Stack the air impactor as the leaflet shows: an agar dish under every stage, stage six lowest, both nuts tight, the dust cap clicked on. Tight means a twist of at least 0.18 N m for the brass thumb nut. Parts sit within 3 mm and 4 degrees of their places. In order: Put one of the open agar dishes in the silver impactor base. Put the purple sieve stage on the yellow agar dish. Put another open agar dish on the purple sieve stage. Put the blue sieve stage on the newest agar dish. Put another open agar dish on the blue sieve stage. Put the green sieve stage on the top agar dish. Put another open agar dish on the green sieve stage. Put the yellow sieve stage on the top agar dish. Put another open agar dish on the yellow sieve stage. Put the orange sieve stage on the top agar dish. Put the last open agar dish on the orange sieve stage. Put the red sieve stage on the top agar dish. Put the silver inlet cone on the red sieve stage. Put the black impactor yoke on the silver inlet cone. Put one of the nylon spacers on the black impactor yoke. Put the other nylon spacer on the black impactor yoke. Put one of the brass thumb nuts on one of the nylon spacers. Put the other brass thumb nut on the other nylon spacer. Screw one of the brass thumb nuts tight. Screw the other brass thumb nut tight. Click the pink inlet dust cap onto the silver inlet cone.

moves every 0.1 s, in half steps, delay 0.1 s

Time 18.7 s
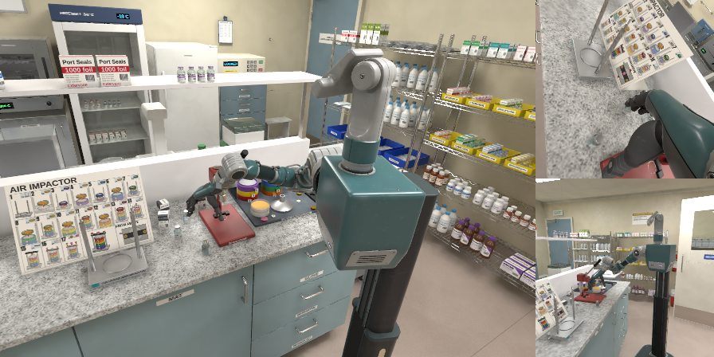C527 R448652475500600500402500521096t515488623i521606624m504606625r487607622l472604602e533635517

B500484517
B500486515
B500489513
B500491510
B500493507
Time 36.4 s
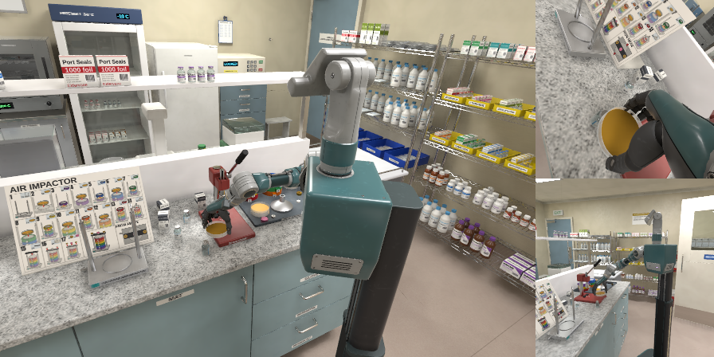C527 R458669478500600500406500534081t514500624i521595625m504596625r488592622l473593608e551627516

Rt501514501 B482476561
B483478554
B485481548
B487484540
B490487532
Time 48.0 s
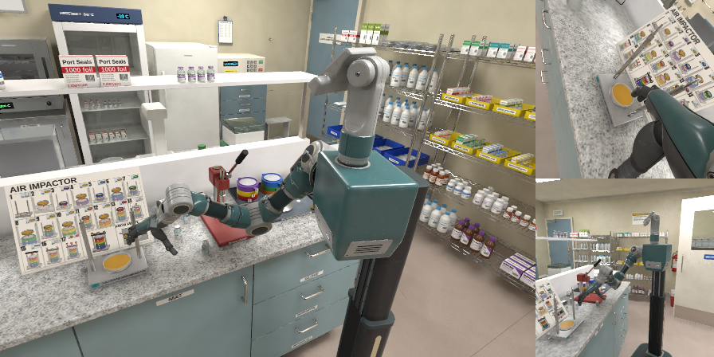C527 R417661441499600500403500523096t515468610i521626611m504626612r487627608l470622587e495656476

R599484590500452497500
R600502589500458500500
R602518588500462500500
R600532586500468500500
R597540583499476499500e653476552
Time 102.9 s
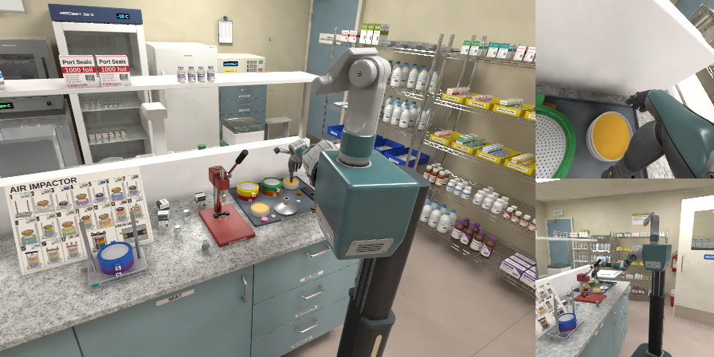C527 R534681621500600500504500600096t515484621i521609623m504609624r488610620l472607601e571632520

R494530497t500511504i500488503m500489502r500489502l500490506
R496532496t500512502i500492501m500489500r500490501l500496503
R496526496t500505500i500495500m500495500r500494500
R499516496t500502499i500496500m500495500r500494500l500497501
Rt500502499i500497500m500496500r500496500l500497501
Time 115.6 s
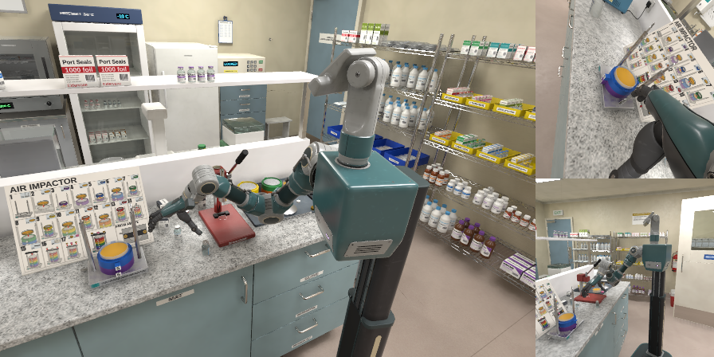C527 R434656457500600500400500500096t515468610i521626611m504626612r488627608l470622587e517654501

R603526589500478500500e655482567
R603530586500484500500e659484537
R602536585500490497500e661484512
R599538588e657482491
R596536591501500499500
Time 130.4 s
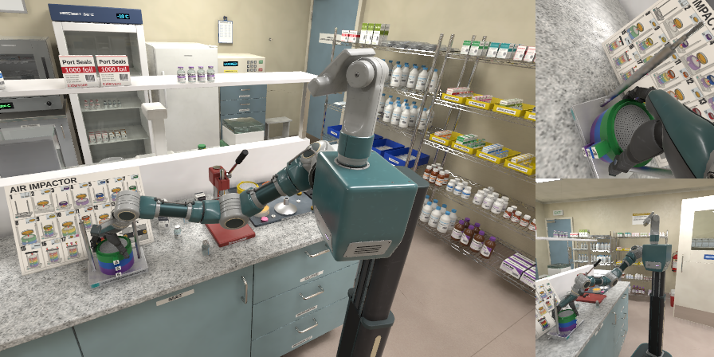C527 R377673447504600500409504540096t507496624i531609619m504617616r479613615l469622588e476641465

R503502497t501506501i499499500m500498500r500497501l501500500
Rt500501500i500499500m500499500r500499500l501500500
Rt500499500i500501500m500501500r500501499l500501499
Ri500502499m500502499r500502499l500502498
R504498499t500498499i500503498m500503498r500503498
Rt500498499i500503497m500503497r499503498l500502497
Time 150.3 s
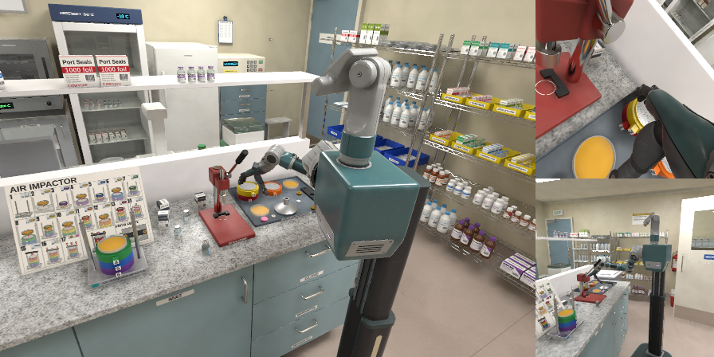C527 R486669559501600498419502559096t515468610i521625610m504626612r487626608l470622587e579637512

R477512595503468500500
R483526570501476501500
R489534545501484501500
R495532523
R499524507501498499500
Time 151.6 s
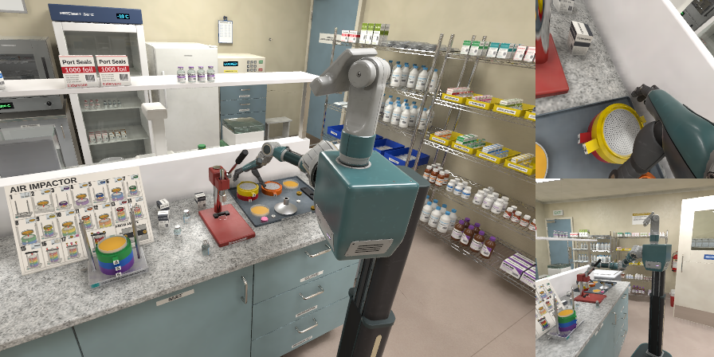C527 R480677584502600499407502536096t515468610i521625610m504626612r487626608l470622587e565631523

hold
hold
hold
R500508500500498500500
R501520501500496500500
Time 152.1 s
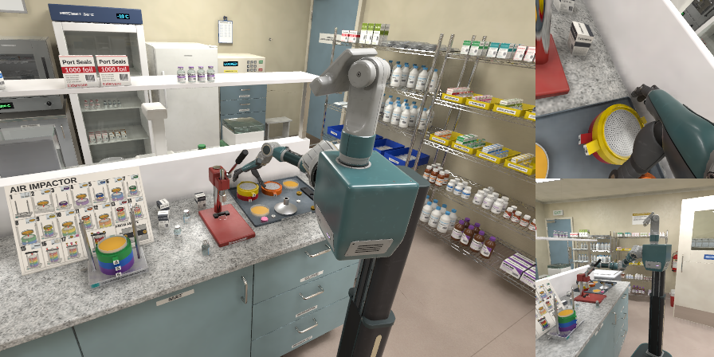C527 R480677584502600499407502536096t515468610i521625610m504626612r487626608l470622587e565631523

R501530501500496500500
R501536499
R500530497500498500500
R500518497
R499506499
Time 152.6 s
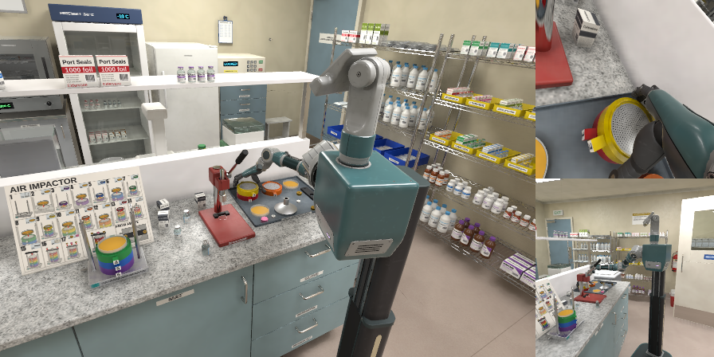C527 R480685584502600499406502533096t515468610i521625610m504626612r487626608l470622587e563634522

hold
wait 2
Rt502503504i502498502m500499502r499499502
Rt503509506m500496502r498495503
Rt503508506i503495503m499495502r497495503
Rt503508505i503496502m498498502r497495503
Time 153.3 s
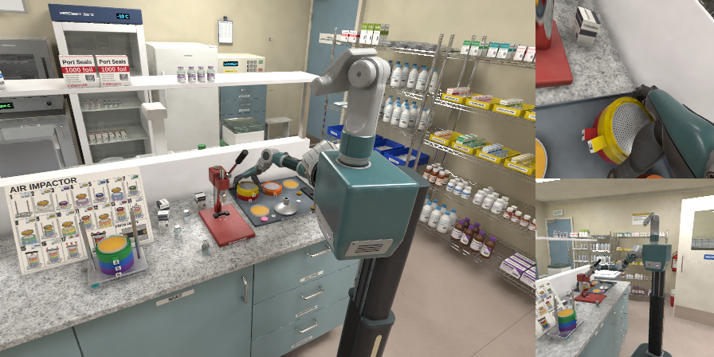C527 R480686585502600499406502533096t517473615i523624612m504624614r486624611l470622587e563634522

Rt503511506i503495503m498495502r497495502
Rt501511505i503495502m500495501r497495502
Rt499512505i503495502m502495502r497495502
Rt498512504i503495502m502495501r497495502
Rt499512504i502495502m501495502r498495502
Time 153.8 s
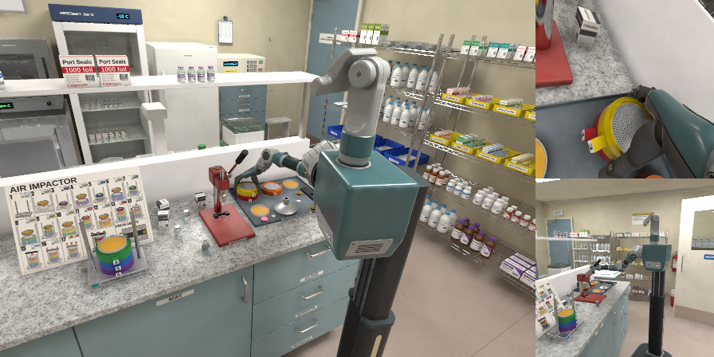C527 R480686585502600499406502533096t519486622i527616615m503618616r482617613l470622587e563634522

Rt498512503i502495502m501495501r498495502
Rt496513502i501495501m501495501r499495502
Rt493513502i501495502r499495502
Rt493513501r500495502
Rt493514501i501495501r499495501
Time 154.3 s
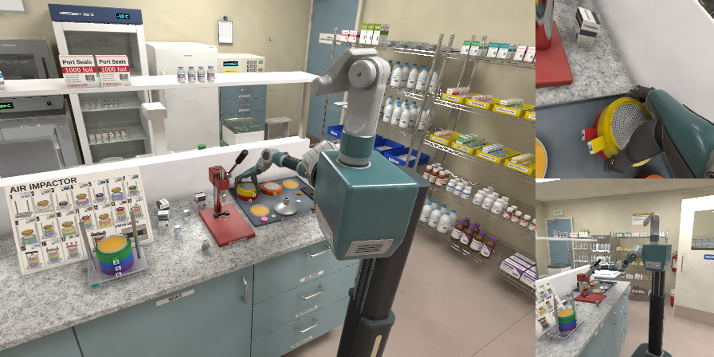C527 R480686584502600499406502533096t515497625i530611617m504616617r481611616l469622587e563634522

R500498497t496514501i501495501m500496501
R500494497t499510501
R500492497
R500488497
R500486497
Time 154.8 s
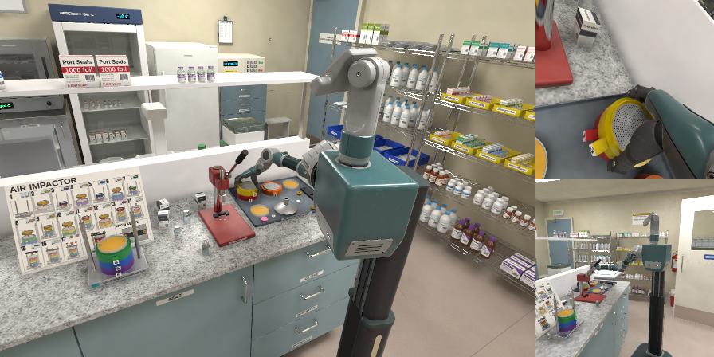C527 R480685584502600499406502533096t511499625i532610618m504616617r480611616l469622587e563634522

R501478496
R503466489501498501500
R508450466501494501500e525486500
R516442440500490500500
R526450408500482500500
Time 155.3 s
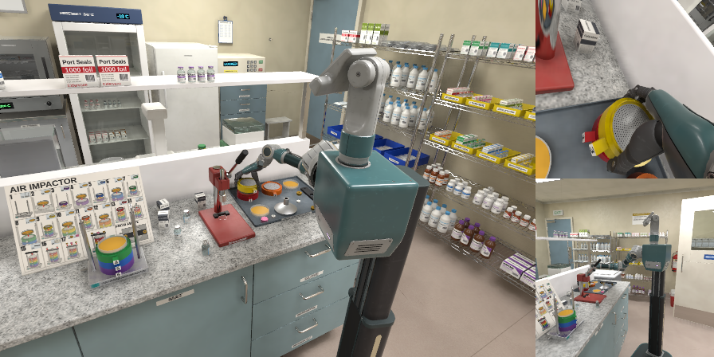C527 R481677580501600500405501530096t511499625i532609618m504616617r480611616l469622587e570631522

R532468384500476500500
R536484371499474499500
R533494368499474499500e549536441
R526502367497474500500e540538441
R515504364497474500500e537524450
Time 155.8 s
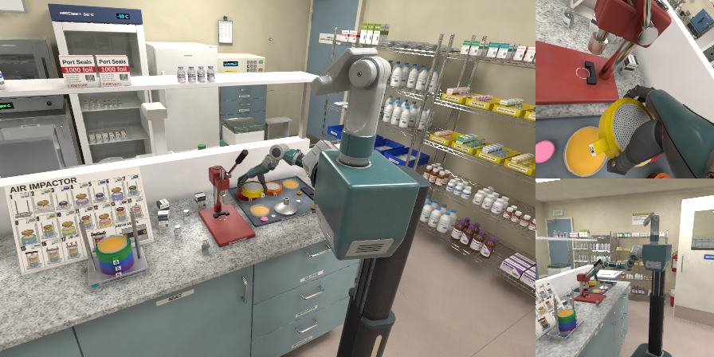C527 R489671553502600501401502512096t511499625i532609618m504616617r480611616l469622587e583635511

R499504363499474499500
R482504363499474499500
R463504369499474499500
R444502376497476500500
R428500382499480501500
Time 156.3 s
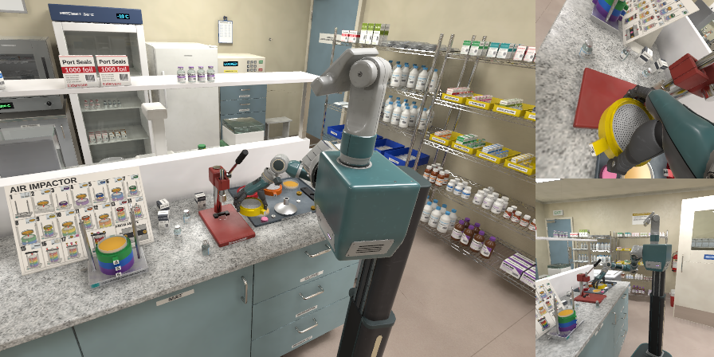C527 R488672517502600501401502488096t511499625i532609618m504616617r480611616l469622587e588640503

R416498388500484500500
R411494394500490500500e402518544
R409492398e389518540
R408490399e376524524
R405488400499504501500
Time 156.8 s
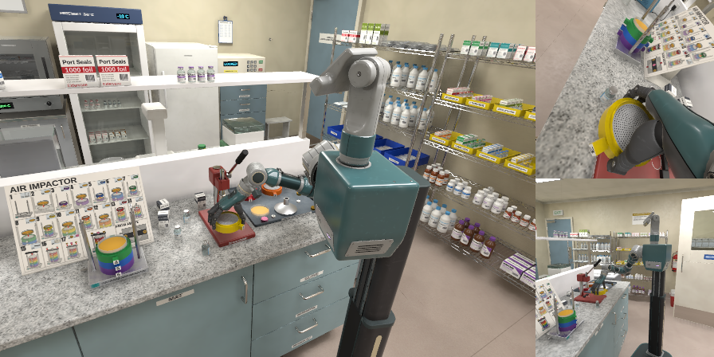C527 R466672489502600501403502476096t511499625i532609618m504616617r480611616l469622587e565645512

R402486402499510501500
R402484405500516500500
R404480407500518500500e362534441
R404478404500520503500e369534420
R408474400500520503500e376524407
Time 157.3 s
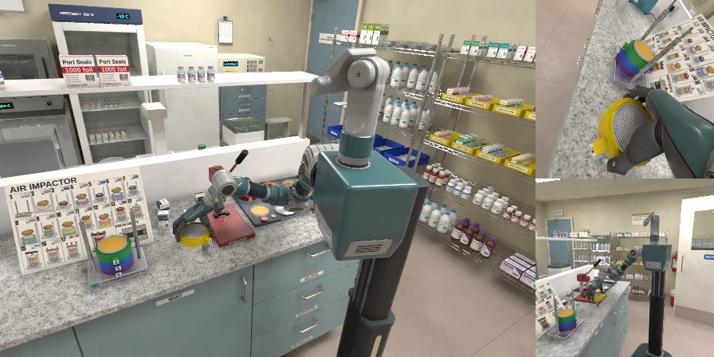C527 R438668462503600501401503489096t511499625i532609618m504616617r480611616l469622587e520655502

R412472401500522503500e383512403
R414468402500524503500
R415468401500526503500
R414464402501528501500
R414466411500530500500
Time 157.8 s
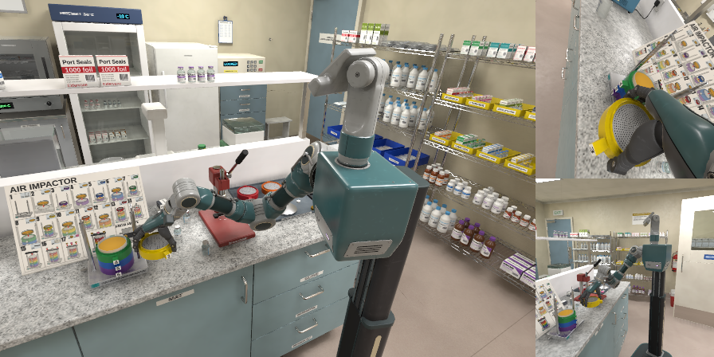C527 R413661436502600500401502511096t511499625i532609618m504616617r480611616l469622587e491653474

R410468438500526503500
R410476472500522503500
R415486524500516503500
R426496565499510501500
R440504587
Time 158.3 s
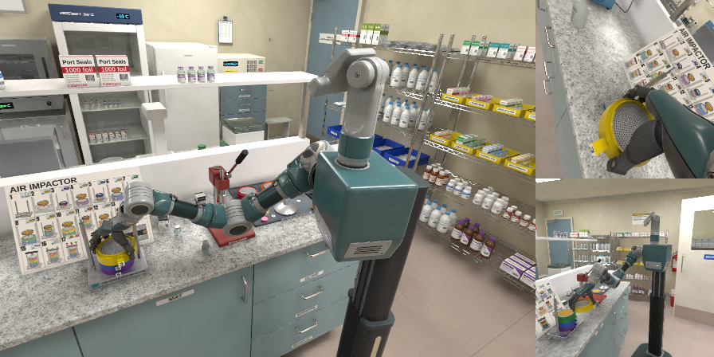C527 R392655427502600500405502530096t511499625i532609618m504616617r480611616l469622587e477643460

R453510586
R466518570
R475522551
R485520530
R495516514
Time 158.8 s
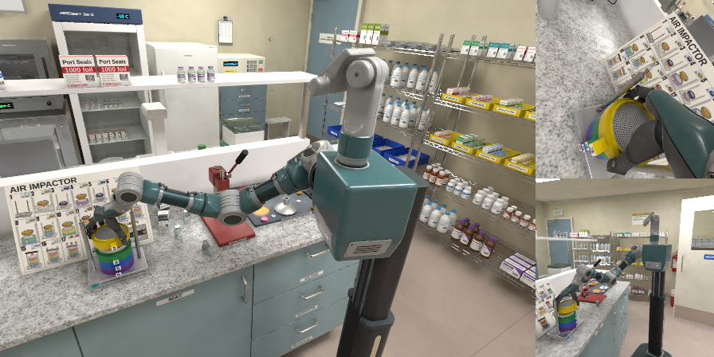C527 R379659446502600499405502532096t511499625i532609618m504616617r480611616l469622587e475639467

R501508504
hold
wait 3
R504498499
R506496500
hold
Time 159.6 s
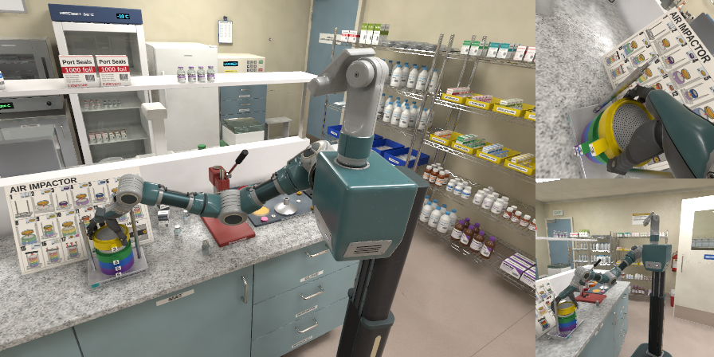C527 R378661448502600499405502532096t511499625i532609618m504616617r480611616l469622587e475640468

hold
hold
R503498497
R503502497501502501500
R501506496503504500500
R501508496503506500500
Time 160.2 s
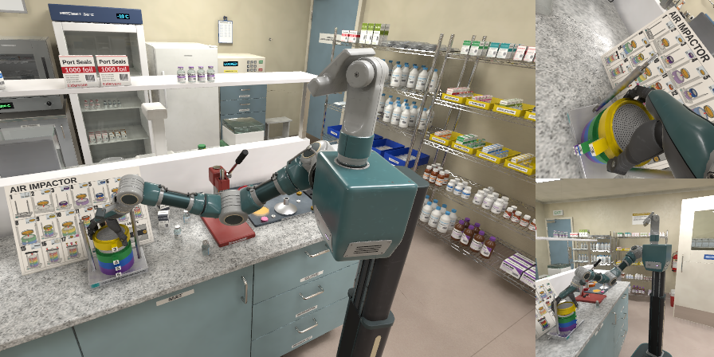C527 R378662448502600500406502533096t511499625i532609618m504616617r480611616l469622587e475640467

R501506496501506501500
R501508496
R503508497500502500500
R503506497
R503506500
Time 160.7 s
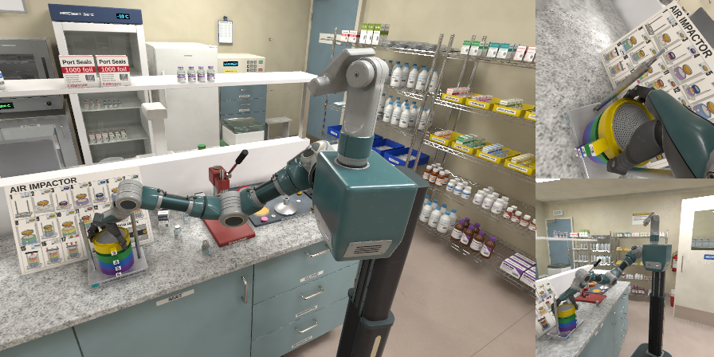C527 R378665448502600500407501536096t511499625i532609618m504616617r480611616l469622587e476640466

R503506500
R503506500
R503504497
R503504497
R503504497
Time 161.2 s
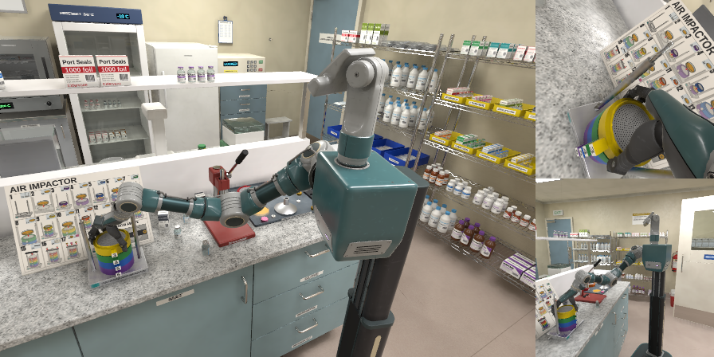C527 R378667448502600500407501536096t511499625i532609618m504616617r480611616l469622587e476641466

R504504499
R504502499
hold
R503498497
hold
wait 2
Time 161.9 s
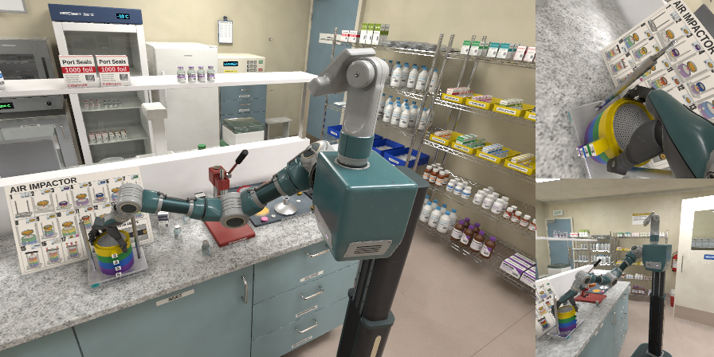C527 R378667448501600500407501536096t511498624i532609618m504617617r480611616l468622587e476641466

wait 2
Rt500505501i499498501m500498501r500498501l501500500
Rt500501500i500499500m500499500r500499500l501500500
Rt500499499i500501499m500501499r500501499l500501499
Rt500498499i500502498m500502498r500502499l500502498
R503498500t500498499i500503498m500503498r500503498
Rt499497499i500504498m500503498r499503498l500502497
Rt503487496i497510496m500509494r502507496
Rt505474487i494513494m500509494r501513493l501501499
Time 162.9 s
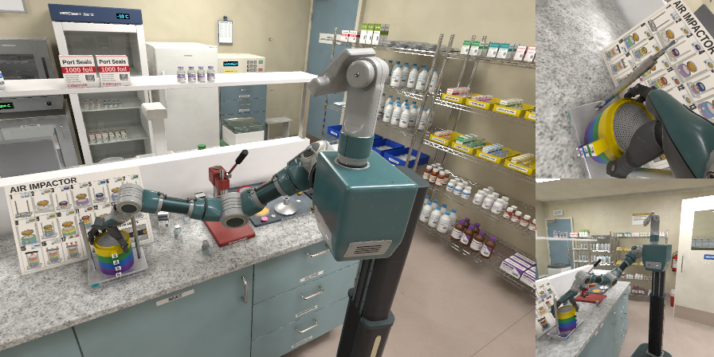C527 R378668448501600500407501536096t511495623i532613615m504620614r480615613l468623586e476641466

Rt504474486i493512494m500508495r502511494l501503496
Rt500482488i493508495r505510494l501503497
Rt499491492i495505497m500502499
Rt500496496
R500492500t501504505i498497504m500496505r502495505l502496505
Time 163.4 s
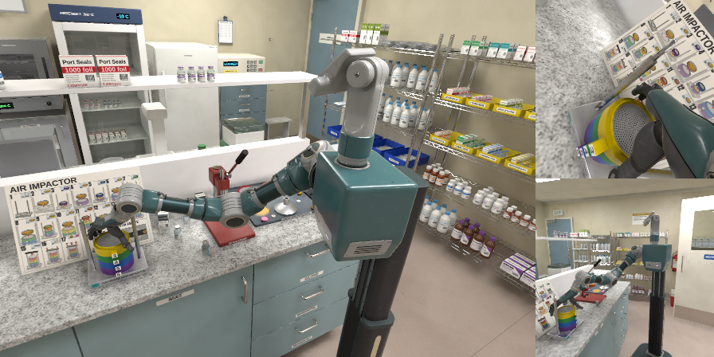C527 R378668448501600500407501536096t515466608i522628608m504629608r486630605l469625583e476641466

R494482500t500511509i499490508m500490509r501489509l503491510
R492468500t500511509i499488510m500489510r501489509l502491510
R494458500t500509506i500487509m500488509r500488509l501490510
R505454486t500505503i500489507m500489507r500490507l500491508
R525462457t500504502i500494504m500494504r500495503l500495504
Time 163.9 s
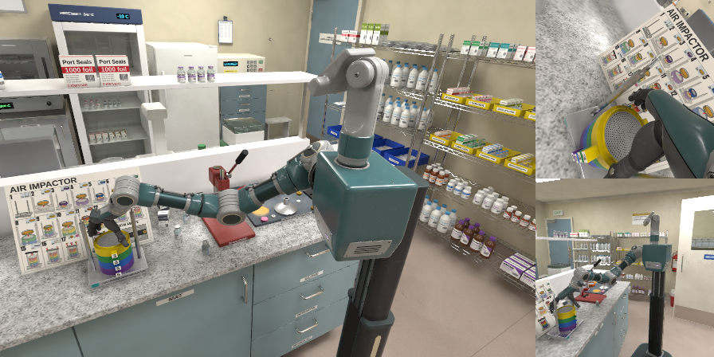C527 R376659448502600500407501537096t515478618i521613620m504615621r488614618l471612597e473638465

R543474424t500504502i500496502m500496502r500497502l500496503
R559484402t500505503
R572494406500502500500t500503501i500495502m500496501
R585506435500504500500t500494496i500501500m500499500r500499500
R599520479501508499500t500501500i500501500l500501499
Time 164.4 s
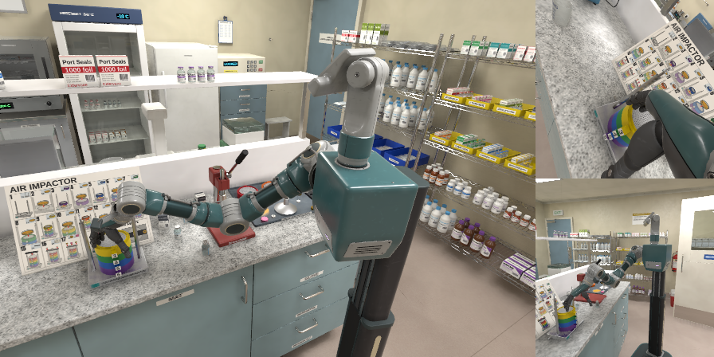C527 R392656427500600500407500538096t515482620i521608623m504609623r488611620l472607600e478645458

R606532525501512499500l500502499
R607538559500516500500t502504502l500501499e573556560
R602540582499518499500t501501501
R598538592500518497500t500500501
R595536595501518499500t499500500
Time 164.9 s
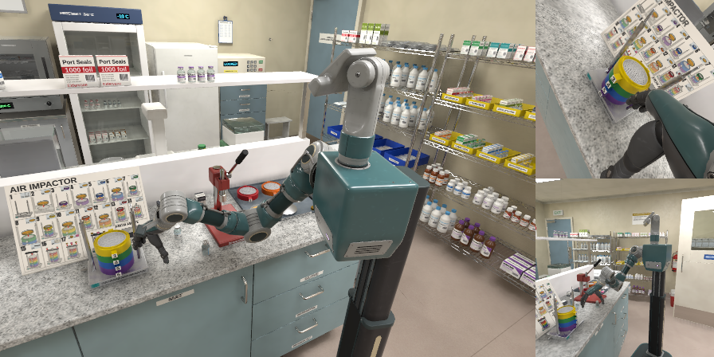C527 R416665439500600499413500549096t516483621i521610622m504610623r488611619l472605601e494657468

R593532596501520499500l500502499
R593526599501522499500
R593520602501526499500e596508568
R593516602501528499500l499503498
R593512602501530499500
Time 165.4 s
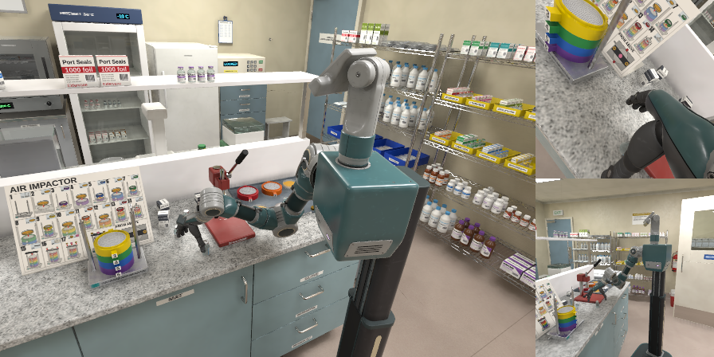C527 R441672465500600499424501565096t515484621i521610622m504610623r488611619l472607601e519664486

R592506603501532499500
R592502603501532499500
R591500605501532499500
R589500606503532500500e604476528
R588498608503530500500e604472520
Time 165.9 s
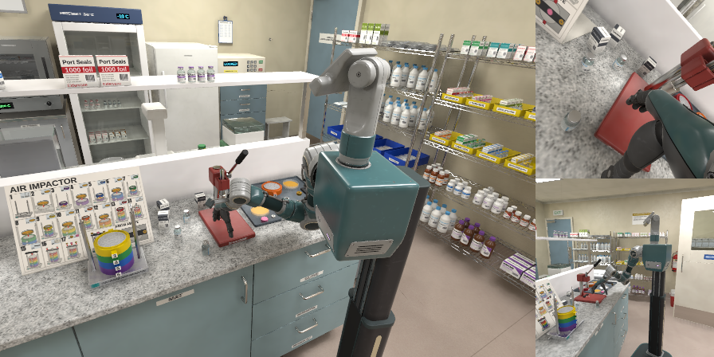C527 R465673492500600499446501584096t515484621i521610622m504610623r488611619l472608600e546662496

R586496609503526500500
R585494611501524499500
R582494611501522499500
R579494611503520500500
R577494611503518500500
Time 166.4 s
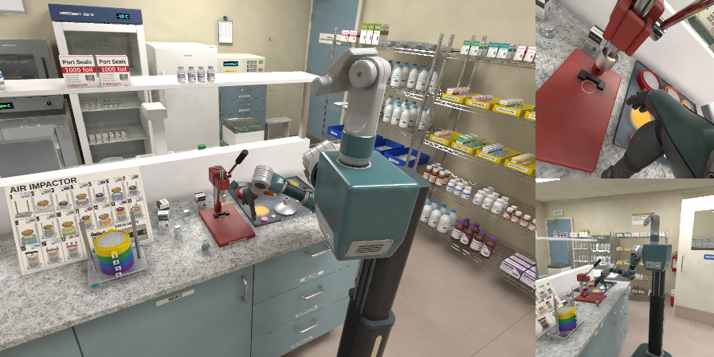C527 R489672524500600499467501595096t515484621i521610622m504610623r488611619l472608600e575654496

R575492612501518499500e552472498
R572492612501518499500e541472504
R570494615503518500500e530476507
R567496615503518500500e517482511
R563496616503520500500e506484520
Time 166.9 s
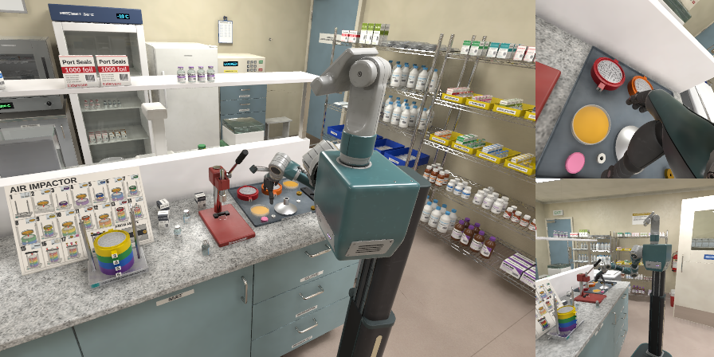C527 R507671552500600499481501598096t515484621i521610622m504610623r488611619l472608600e584648496

R558496618501524501500e492484528
R556498621501528501500e482484536
R551500622503530500500e471482544
R546502622503532497500e461480551
R541506624503532497500e451478556
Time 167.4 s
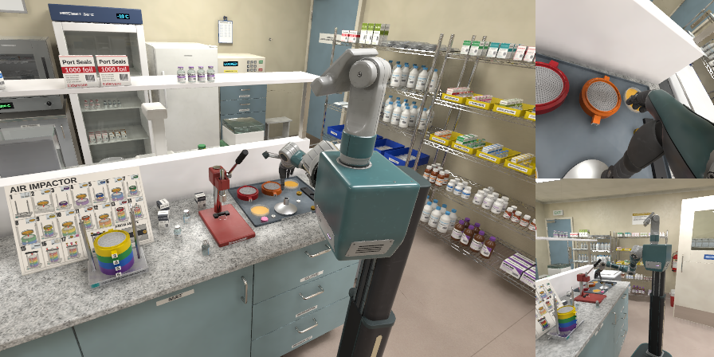C527 R523671588500600499508501600096t515484621i521610622m504610623r488611619l472608600e581642507

R539512624503534500500e443474559
R534518614503534500500
R530524599503530497500
R524532576503522497500
R516540552504516499500
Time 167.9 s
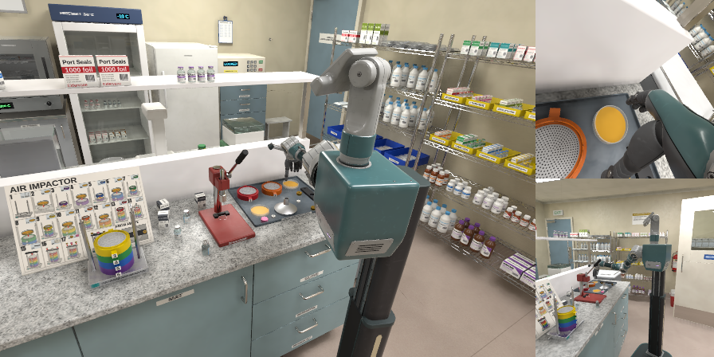C527 R532676615500600499533501594096t515484621i521610622m504610623r488611619l472608600e569637518

R509538528503510500500
R503528511
R499518501
R497508497
hold
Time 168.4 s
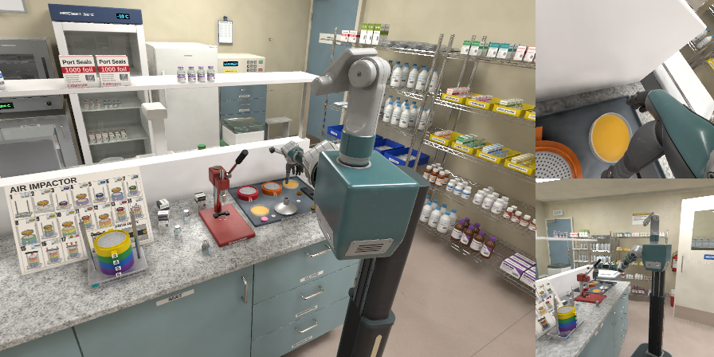C527 R534684621499600500538501592096t515484621i521610622m504610623r488611619l472608600e562635522

hold
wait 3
R496498496
R494498494
hold
hold
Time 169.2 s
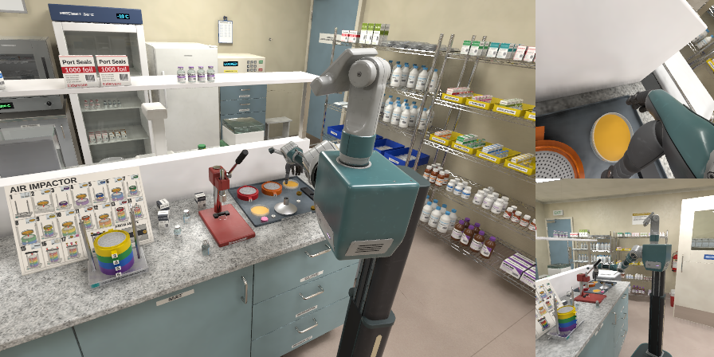C527 R533684621500600500538500592096t515484621i521610622m504610623r488611619l472608600e562635522

R500508497i500498501r500499501l500498502
R503518497t500506503i500493503m500494502r500494502l500492505
R503528497t500511504i500488503m500489502r500488502l501488507
R501534496t500511503i500489502m500489502r500488501l501491505
R500528497t500510502i500493501m500490501r500489500l501493503
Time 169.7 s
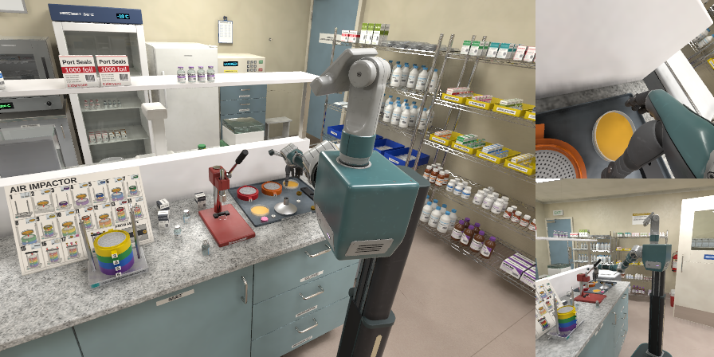C527 R534688621500600500538500592096t515491624i521600625m504602625r488602621l472599605e560637521

R499516496t500505500i500495500r500494500
R499504496t500503500i500495500m500495500r500496500
Rt500504500m500496500
R500500497t500506501i500499500m500499500r500496500l500498501
Rt500512502i500497501m500499500
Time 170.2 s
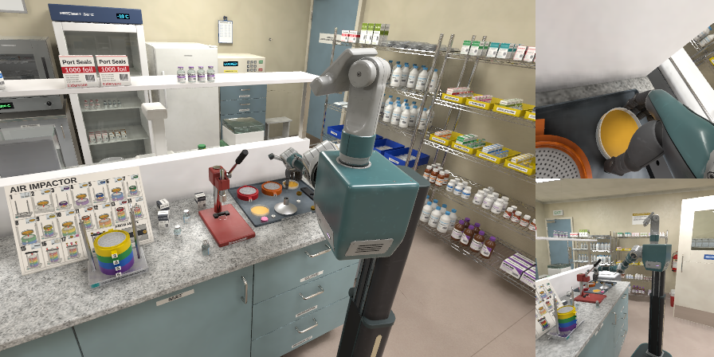C527 R534692621500600500538500592082t516497624i521594625m504594625r488593621l473594607e560637521

Rt500518501i500494501m500497500
R500498497t500516501i500492501
R500488497i499490501m500494500l500499500
R500476497r500499500
R497470497
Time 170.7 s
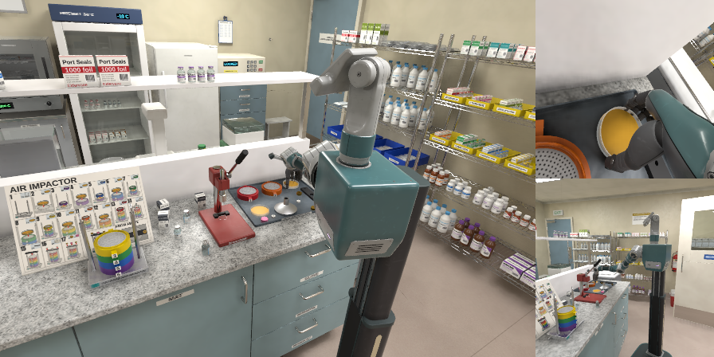C527 R534690621500600500538500592080t516500625i521595625m504596625r488591621l473592608e560637521

R499474496i500490501
R497484497
hold
hold
hold
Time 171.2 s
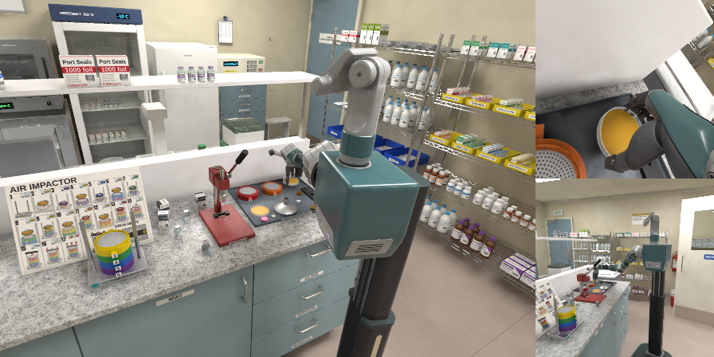C527 R534686621500600500538500592080t516500625i521595625m503595625r488591621l473591608e561636521

R498484493
R496470485500498500500
R487456459500488500500e534502488
R478450431500480500500
R470452404500472500500
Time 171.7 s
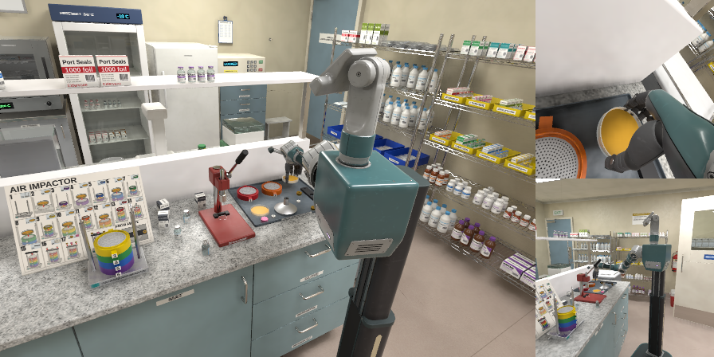C527 R531678614500600500531500595080t516500625i521595625m503595625r488591621l473591608e569638518

R462460385500466500500
R456470373499462499500e556520448
R451476372497462500500e549514453
R450482373497464500500e539514457
R447488373497468500500e529514461
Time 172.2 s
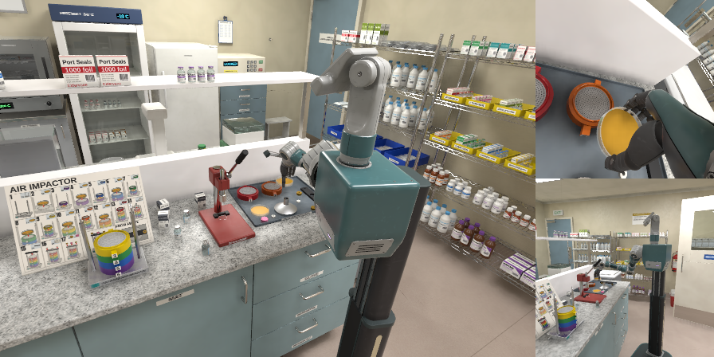C527 R522671585500600501503499600080t516500625i521595625m503595625r488590621l473591608e581642506

R442492374497472500500e519514469
R439494374497474500500
R436498376499478501500
R432502378499480501500
R430506379499482499500e477520495
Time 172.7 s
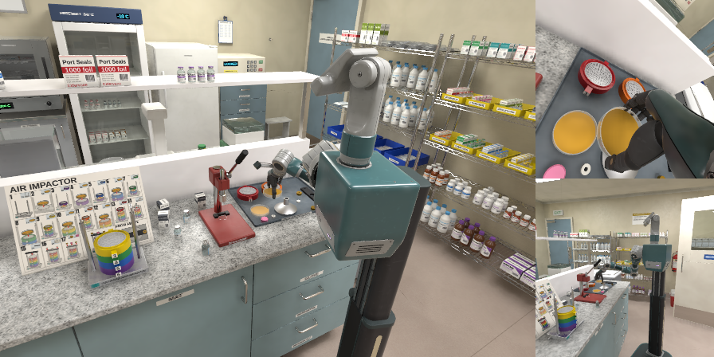C527 R507669553500600501480499598080t516500625i521595625m503595625r488590621l473591608e586647497

R429508381499484499500e469520503
R426510384497486500500e456522508
R423510384499486501500e444526509
R422508385500482500500e434526511
R421506387499480499500e424526512
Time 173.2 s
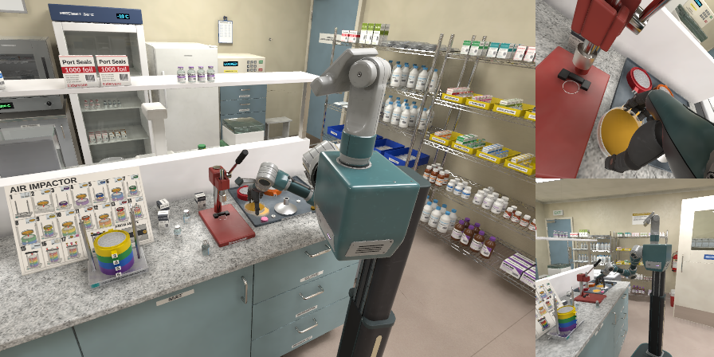C527 R488672522500600501466499594080t516500625i521595625m503595625r488590621l473591608e576653497

R418504389497478500500e414524511
R416504391499476501500e407524507
R415504392500472500500
R412502395500470500500
R409500398497468500500
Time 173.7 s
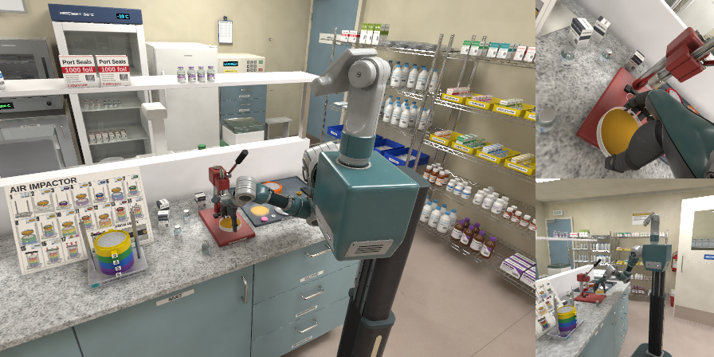C527 R463673491500600501444499583080t516500625i521595625m503595625r488590621l473591608e547661498

R408498400497466500500
R407496401499466501500
R407492401499470501500
R409484401499474501500e397498453
R409478401497480500500e397492445
